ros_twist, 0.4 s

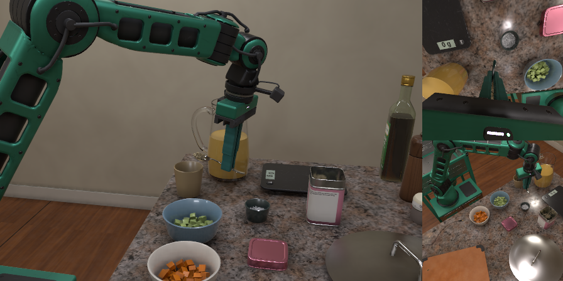R 683 366 102, -12 4 -99, -31 -95 0, 7. Camera 786 -543 491, -15 93 -34, 99 16 1

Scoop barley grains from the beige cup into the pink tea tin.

twist: {linear: {x: 0.146, y: -0.068, z: 0.051}, angular: {x: -0.02, y: -0.03, z: -0.59}}
gripper: {position: 0.000}
